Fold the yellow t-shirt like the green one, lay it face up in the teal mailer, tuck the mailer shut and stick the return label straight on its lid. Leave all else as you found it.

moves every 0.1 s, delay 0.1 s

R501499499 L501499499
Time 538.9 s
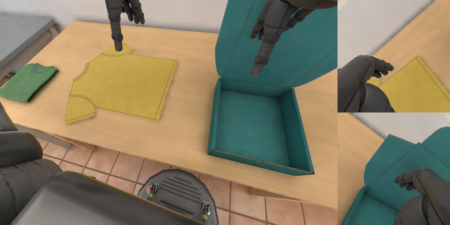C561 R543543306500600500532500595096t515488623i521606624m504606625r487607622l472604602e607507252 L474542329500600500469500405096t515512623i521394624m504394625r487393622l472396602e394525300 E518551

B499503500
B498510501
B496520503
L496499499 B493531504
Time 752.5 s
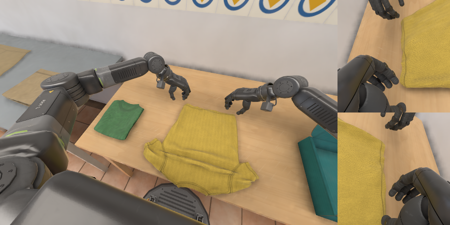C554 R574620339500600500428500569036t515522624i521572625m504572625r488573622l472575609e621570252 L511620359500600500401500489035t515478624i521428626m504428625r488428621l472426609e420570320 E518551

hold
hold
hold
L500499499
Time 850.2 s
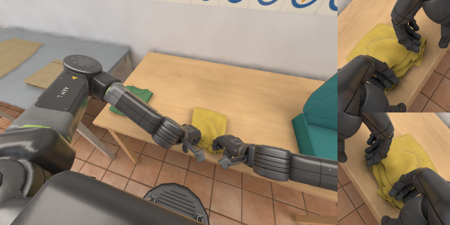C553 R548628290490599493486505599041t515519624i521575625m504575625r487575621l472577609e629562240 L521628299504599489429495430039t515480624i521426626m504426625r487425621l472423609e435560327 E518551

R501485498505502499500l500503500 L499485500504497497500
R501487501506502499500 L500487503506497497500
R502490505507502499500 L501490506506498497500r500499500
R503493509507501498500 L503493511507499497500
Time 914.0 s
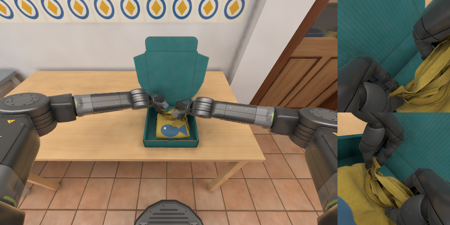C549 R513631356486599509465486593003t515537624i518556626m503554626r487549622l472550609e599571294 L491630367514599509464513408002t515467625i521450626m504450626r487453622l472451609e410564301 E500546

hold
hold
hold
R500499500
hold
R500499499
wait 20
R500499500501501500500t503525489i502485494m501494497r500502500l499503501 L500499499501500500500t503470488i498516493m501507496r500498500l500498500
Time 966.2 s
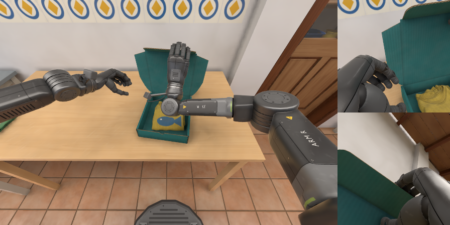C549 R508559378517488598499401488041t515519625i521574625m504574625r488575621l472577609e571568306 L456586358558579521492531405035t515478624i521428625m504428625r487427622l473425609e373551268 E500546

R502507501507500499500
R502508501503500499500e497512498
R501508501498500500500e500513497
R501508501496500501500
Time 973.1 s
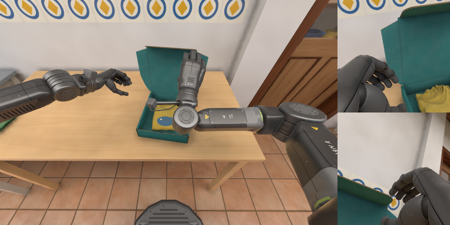C549 R516560357504529596521406528040t515520625i521574626m504574626r487575622l473576610e589571300 L456586358558579521493531405039t515480624i521426625m504426625r487426622l473424609e373552268 E500546

R520498499490495511500 L497494507497499497500
R523499500490495511500 L495492511497499496500
R524499500490495511500e527495484 L493490515497499496500
R525500500489495511500 L492489518496498496500
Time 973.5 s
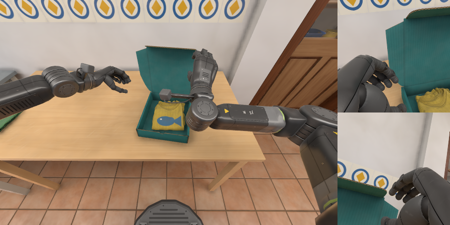C549 R525560356490543590533416544040t515520625i521574626m504574626r487575622l473576610e601570293 L454584362562576518496526404039t515480624i521426625m504426625r487426622l473424609e374550269 E500546

R525499500489495511500 L491489520496498496500
R525500501489495511500 L491488521497498496500e507496511
R525499501490495511500 L491487522497499496500
R524500501490495511500 L492486522497499496500
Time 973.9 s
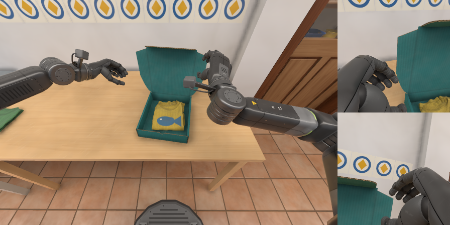C549 R534561357476554581542431559040t515520625i521574626m504574626r487575622l473576610e613568284 L451580371566573515499521402039t515480624i521426625m504426625r487426622l473424609e377549274 E500546

R522501502490495510500 L493488521497499495500
R519501502490495510500e521489479 L494488519497498496500
R518500503490495510500 L495489518497498496500
R516500503490495510500 L497489516497498496500
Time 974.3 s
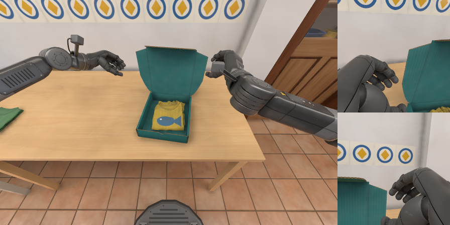C549 R542562357462560570546447571040t515520625i521574626m504574626r487575622l473576610e621564275 L448575380570570513502516401039t515480624i521426625m504426625r487426622l473424609e381550279 E500546

R513500504491496510500 L499491514497499496500
R511500506492496509500 L501491513497499497500
R510501508492496508500 L501492512497499497500
R509501511492496507500 L502492511497498497500
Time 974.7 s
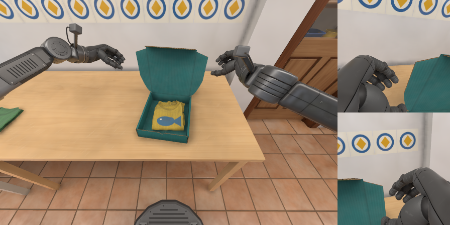C549 R547563359449563559548463580040t515520625i521574626m504574626r487575622l473576610e625562270 L447571386574567511504511401039t515480624i521426625m504426625r487426622l473424609e385550284 E500546

R509501513493497507500 L503493510498498496500
R509501514493497507500 L503493509498499497500
R508501515493497507500 L503494508498499497500
R507500516494497507500 L503493508498499497500
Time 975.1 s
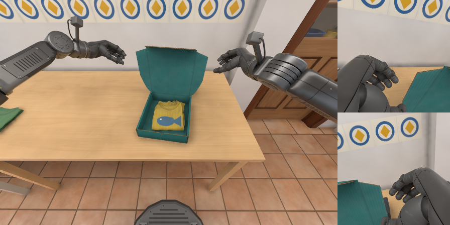C549 R550564365440563549547477586040t515520625i521574626m504574626r487575622l473576610e625561270 L449569390577563509506507400039t515480624i521426625m504426625r487426622l473424609e389550288 E500546

R506500516494497507500 L504493507498499497500
R506500517494497506500 L504494506498499497500
R504500516495497505500 L504494506498499498500
R503501515495498505500 L503495506498499498500
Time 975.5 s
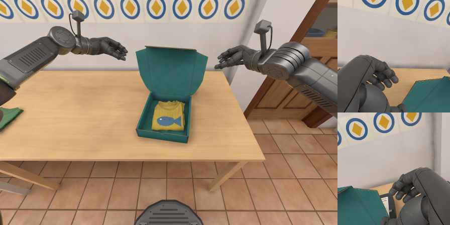C549 R552564371432561542544488589040t515520625i521574626m504574626r487575622l473576610e624560272 L450567393579560509508504400039t515480624i521426625m504426625r487426622l473424609e391550290 E500546

R503501514495498505500e495497508 L504495505498499498500
R503501514496498505500 L504496504498499498500e507496505
R503500512497499504500 L504495503499500498500e507495506
R501500506498499502500
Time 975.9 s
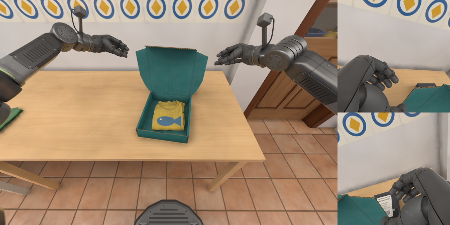C549 R553565378426558535542499591040t515520625i521574626m504574626r487575622l473576610e621559276 L452565396581558508509500400039t515480624i521426625m504426625r487426622l473424609e395548293 E500546

R500499501
R500498499500500500500
hold
L500499499
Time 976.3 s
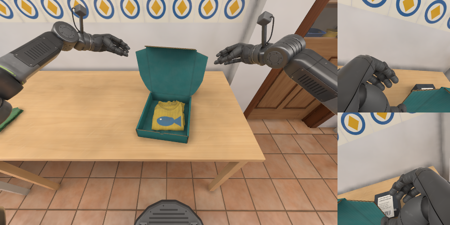C549 R553565379425558533541500591040t515520625i521574626m504574626r487575622l473576610e621559276 L452564396581558507509500400039t515480624i521426625m504426625r487426622l473424609e395548293 E500546

hold
R499500499
L499499499
R499499499
hold
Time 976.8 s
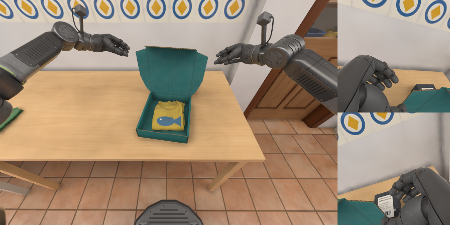C549 R553565379425558533541500591040t515520625i521574626m504574626r487575622l473576610e621560276 L452565397581558507509500400039t515480624i521426625m504426625r487426622l473424609e395548293 E500546

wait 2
R495502500t500506500i500494500m500494500r500495500l500497500 L504502499t500495500i500505500m500505500r500505500l500505500
R491505502 L509505500
R487508504t500506500i500494500m500494500r500495500 L514509500t500495500i500505500m500505500r500506500l500505500
R485509505t500504499m500499499r500496500l500495500 L515510500t500499500i500501500m500501500l500503500
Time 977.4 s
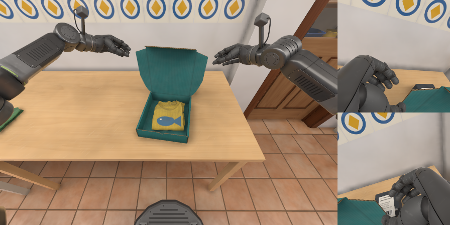C549 R551567380425558533541500591030t515525625i521569626m504569626r487570622l473574610e619561278 L455566397581558508509500400030t515476624i521431625m504431625r487430622l473428609e396549294 E500546

R483511505500501500500t501509498i500495499m500497499 L517511500t500493499i500504499m500502499
R483511505t500501500i500499500m500499500r500499500 L517511500500499500500t500499500i500502500m500502500
R484510505t500498501i500501500 L517511499t500497500i500502500m500502500
R485509505 L516510499t501492498i500505499m500503499
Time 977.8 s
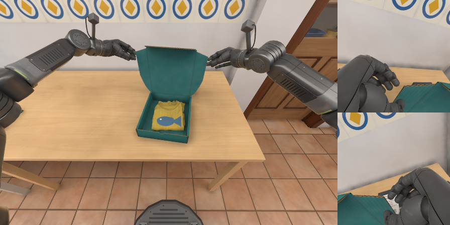C549 R544571383426557534542500591021t515530624i521565625m504567625r487567622l473569610e615563282 L462571397581558508510500400024t515472624i521434625m504433625r487433622l473430609e398550295 E500546

R487509504t500498500 L514508499t500501500i500499500m500499500
R489507503 L512506500m500499501
R493503501 L506504499m500499501
hold
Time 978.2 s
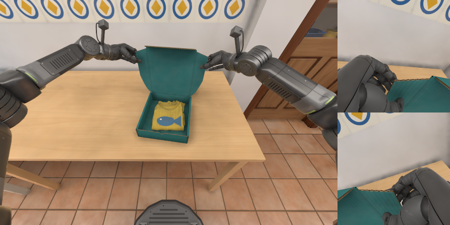C549 R539575385426558534542500591025t515527624i521567625m504567625r487567622l473569610e612565285 L467575398581558508510500400024t515472624i521434625m504433626r487433622l473430609e400552296 E500546

hold
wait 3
L500498499
hold
hold
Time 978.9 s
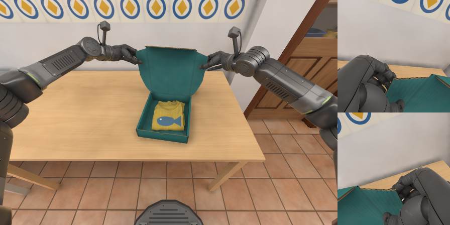C549 R539575385426558534542500591025t515527624i521567625m504567625r487567622l473569610e612565285 L467575398581558508510500400025t515473624i521433625m504433626r487433622l473430609e400552296 E500546

Rt500505500i500495500m500495500r500495500l500494499 Lt500496500i500504500m500506499r500506500l500505500
hold
Ri500495500m500495500r500495500l500495500 L500498499i500505500m500505500r500506500l500505500
Rt500504500i500495500m500495500r500495500l500496500 Lt500497500i500505500m500504500r500506500l500505500
Rt500504500i500495500m500495500r500495500l500495500 Li500505500m500504500r500506500l500505500
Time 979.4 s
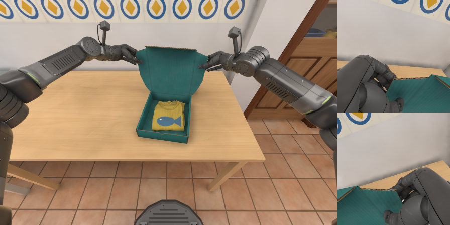C549 R539575385426558534542500591015t515532624i521561625m504561625r487562622l472563609e612565285 L467575398581558508510500400015t515469624i521438625m504439625r487439622l472436609e400552296 E500546

Rt500504500i500494500m500495500r500494500l500495500 Lt500497500i500505500m500505500r500506500l500505500
Rt500504500i500494500m500495500r500494500l500495500 Lt500497500i500505500m500504500r500506500l500505500
Rt500504500i500494500m500495500r500500499l500495500 Lt500499500i500505500m500505500l500505500
Rt500501500r500499499l500495500 L500499498t500501500i500505500m500505500r500501499l500505500
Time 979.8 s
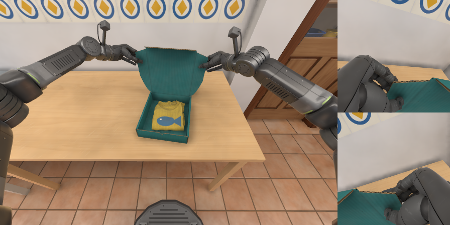C549 R539575385426558534542500591004t515536625i521554626m504555626r487557622l472556609e612565285 L467575398581558508510500400007t515467624i521444626m504445625r487446623l472443609e400552296 E500546

Rt500506498i499497498m500499499r500498499l500496500 Lt500497500i500501500m500500499r501503499l500505500
Rt501512495i499495497m501498498 Lt501490498i500503498m500500499r501503499
Rt502517493i499494496m501497497r501497499 Lt501484495i499506497m500501499r501503499
Rt502515494i500494497m501496497 Lt502483494i499506497m500502499r500504498
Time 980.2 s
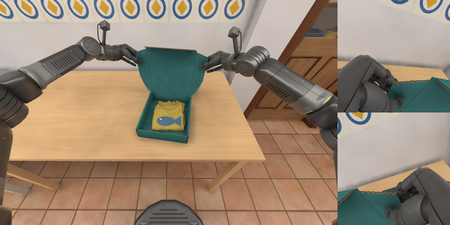C549 R539575385426558534542500591000t515538624i521551625m504554625r487557622l472552609e612565285 L467575397581558508509500400002t515465624i521449624m504447624r488446623l472448609e400552296 E500546

Rt502514495i500493497m500495498r501496499l500499500 Lt501484494i499506498m500504498r500505498l500501500
Ri500492497 Li500506498l500502500
Lt501486495
hold
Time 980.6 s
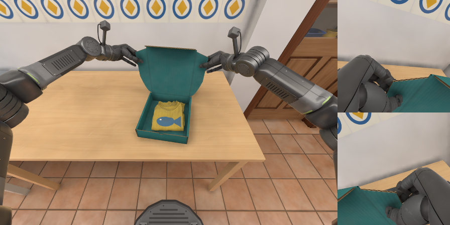C549 R539575385426558534542500591000t515539623i521551624m504554625r488557622l472551609e612565285 L467575397581558508509501400000t515463624i521450624m504448624r487446622l472450609e400552296 E500546

hold
Lm501504499
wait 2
R500499498500503500500 L499499498499498500500
R499499497500505500500 L499499497499495500500
R499498497500506500500 L499499496500493500500
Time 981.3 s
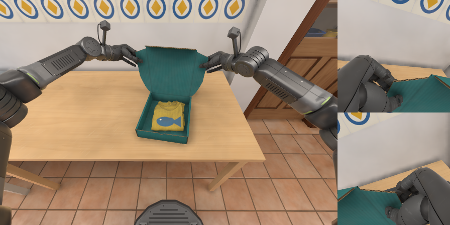C549 R539575385427558537545500589000t515538624i522551624m504554625r488557622l472551609e612566285 L467575397581558510512500401000t515463624i521450624m504448625r487446623l472450609e399550296 E500546

R499498497500507500500 L500499495500493499500
R499498496500508500500 L500499496500492500500e497482497
R498499496500509500500 L500498495500491500500e498476497
R498498495501509501500 L501499495499491500500e501474498
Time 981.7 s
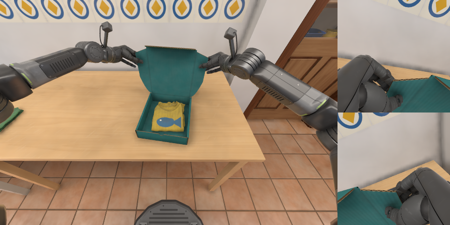C549 R539575384431558544554500584000t515538624i522551624m504554625r488557622l472551609e611567286 L467575396579558520524500403000t515463624i521450624m504448625r487446623l472450609e397543294 E500546

R498498495501510501500e496501504 L501499494499491499500
R498498495500511500500 L502499494499490499500
R497498495500511500500i499494497r500495498 L502499493499490499500m500504498r501507497
R496498495500511500500 L502499494499489500500
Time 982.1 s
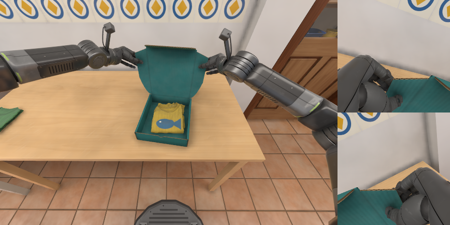C549 R538575383438557553565499576000t515538623i522551624m504554625r488558623l472551609e609567287 L467575395577557528535500406000t515463624i521450624m504448625r487445623l472450609e397535293 E500546

R495499495500510500500 L503499494499489500500
R495499496499510500500 L503500495500489499500
R495499495499510501500t504514495i499494498r501492497 L503500495500489499500
R494499495500510501500 L504500494499489499500
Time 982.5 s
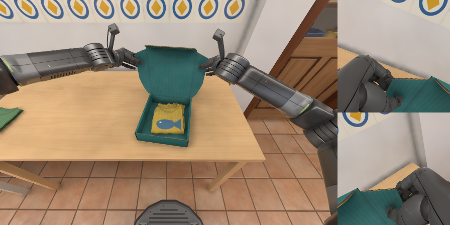C549 R538575382447557563576500564000t514539623i521551624m504555626r487560623l472551609e605569290 L467575394571557541550501413000t514463624i521450624m504447625r486444623l472450609e395537292 E500546

R494500495500510500500 L505500494499489499500
R493500495499510500500 L506500493499490499500e506502505
R492500496499509500500 L506500493499491499500e506498504
R492500496500508501500t505513496m501493497 L506500494499491499500t504486496m500506497r502509496e507500505
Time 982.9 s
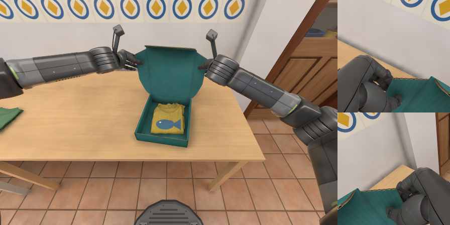C549 R537575380457557570585499553000t514539623i521551625m504555626r487560623l472551609e600570293 L467575392565557551562500421000t514463623i521450624m504447625r486444623l472450609e396538293 E500546

R491500496500507501500 L507500494499492499500
R491500496499506501500 L508500494499493499500
R491500496499505500500 L508500494500495499500
R493500497500503500500 L506500496500497499500t503488495i499507497r501506497
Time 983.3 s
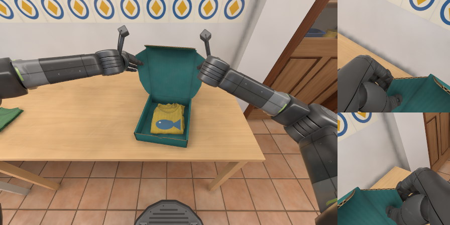C549 R536575379464557574590499544000t515540623i521552625m505555626r487558622l472551609e596570296 L468575391559557557569500428000t515462624i521449625m503447625r487446622l472450609e398539294 E500546

hold
hold
L505499498r501504499
hold
R495501499499501501500 L506499498499499500500
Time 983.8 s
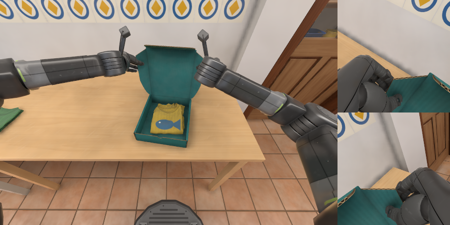C549 R535575379465557574590499543000t515540623i521552625m505555626r487558622l472551609e595570296 L468575390559557558570500429000t515462623i521449624m503448625r487446622l472450609e398539294 E500546

R494501499499502501500 L507500497499498500500
R492501499499502501500t505511496i499492496m500493496r501493497 L508500496499497499500
R491501498499502500500 L509500496499497499500
R490501498499503500500 L510500496499497499500
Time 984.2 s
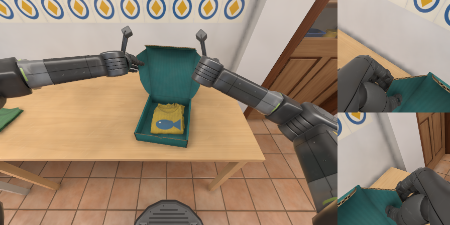C549 R534575379468557575592500539000t516540623i520553625m505554625r487555621l472551609e592570298 L469575390556557560573500432000t515462623i521449625m503448625r488446622l472450609e400539295 E500546

R491501498499504501500t504511496i500490497r501497499 L510500496499496499500
R490500498499504501500 L511500495499496500500t502489497i499509496m501506497
R490500498499504500500e487497507 L511500495499496500500
R490500498500504500500 L511500496499496499500
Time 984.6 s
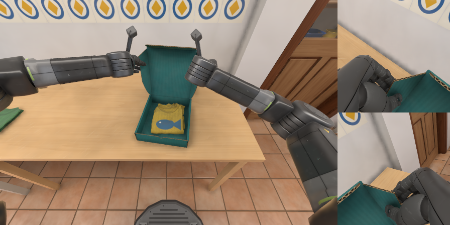C549 R532575378473558577595500533000t517540623i522554626m504553624r488553620l472551609e588570300 L471575389552558563578500437000t515461623i520448625m504448624r488448621l472450609e403538297 E500546

R490500499500503500500 L511501496499496499500
R489500499499503500500t502510496i498488495m500495498r499501500 L511501496499496500500e512496506
R489501499499503500500i498489495 L510501496499496500500e512497506
R490501499 L509501497499497500500e510504506
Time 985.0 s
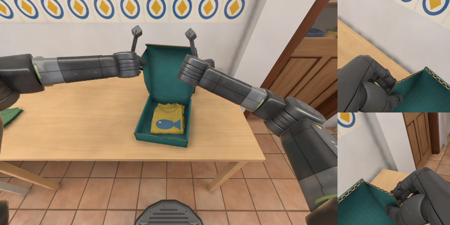C549 R530575378479558579597500526000t517541623i521555626m504553624r488553620l472551609e583569302 L473574388547558567582500443000t516461624i520447625m504449624r488450621l472450609e406537299 E500546

R492501499499501500500 L508501497499498499500e507508505
R493501499t500509497i500488496 L508501497
hold
Lt500490496m501504498
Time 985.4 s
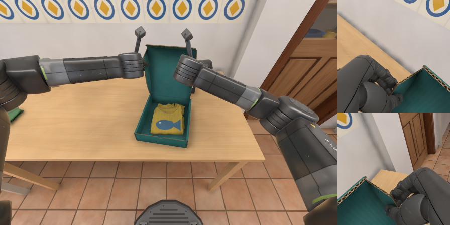C548 R530575378481558579597500523000t517540623i521556626m504553624r487554620l472551609e582569303 L474575388545557568583500445000t516461624i520447625m504449624r488450621l472450609e408539300 E500546

hold
R495501500m500497498
Rt499507498i499491497m500498499 Lt499492497i500508497m500503498
R494501500500497500500t500502499i500497499m500499500 L507501497t500497499i500503499m500501499
R493502499t500499500i500501500m500501500l500501500 L508501496499502500500t500501500i500499500m500499500r500499500l500499500
R492502498500495500500t500498500r500502500l500502500 L509502495499505501500t500502500m500499500r500498500l500498500
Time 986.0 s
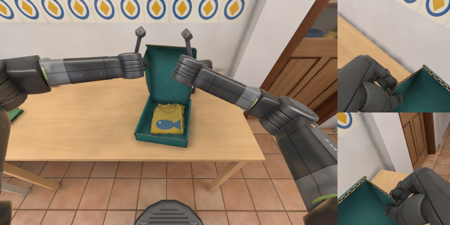C548 R529575378480557579597500524001t517540623i521558627m504554625r487554620l472551609e582570303 L474575387546557568583500445000t516461624i520445626m504448624r488450621l472450609e408539300 E500546

R492502498500492500500t500497500i500500499m500501499r500503500l500503500 L509502494499507500500t500503500i500500499m500499499r500497500l500497500
R493502498499490500500t500497500i500499499m500500499r500503500l500503500 L507502494499509500500t500503500i500501499m500499499r500497500l500497500
R494502498499489500500t500494500i500502498m500504499r500506500l500506500 L506502495499510500500t500506500i500498498m500495499r500493500l500493500
R495502497499488500500t499488501i499507498m501509499r500509501l500514500 L504501496499512500500t499511501i500492499m500488500r500486501l500485500
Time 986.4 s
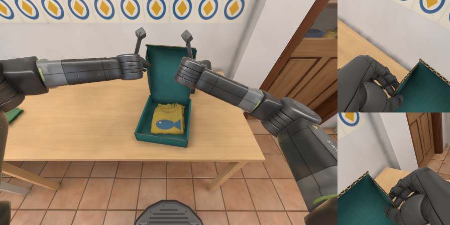C548 R527575377473557577594500533010t517537623i522564627m504559625r487557620l472554609e585570301 L476575386551558564578500437009t516465624i520438626m504443625r488446621l472447609e405539299 E500546

R495502497499486500500t498484501i499511497m501516499r500515501l500519500 L503501496499513499500t499514501i500488498m500488499r500482501l500481500
R497501496499485500500t498489500m501514499r500511501 L502501496499514499500t499510500i501490498m500485500l500485500
R498501496500484500500t499494500m500510499r500507500l501508500e521499490 L501501496499515500500t500505500l501491500e487499491
R499500496500484500500m500505500e523498489 L500500496500516500500m500494501r499498500e487497491
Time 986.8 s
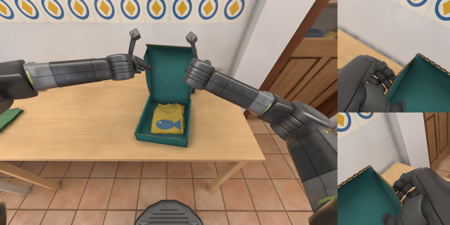C549 R526576376459557571587500549041t515522624i521580624m505576624r487572622l472573609e593571298 L477576384562558553565499424039t515478624i521422624m504426624r488428622l472427609e399540295 E500546

R498500496500483500500i500494500m499499501e522498489 L500499497500516500500i501503500m500501501
R498500496499482500500i500492500m499495501 L500499497499517500500i501506501m500503501
R499500496499481500500i500489500 L500499497499518500500i501508501m500504500
R499501497499481500500i501487500 L500499498500518500500i500510501
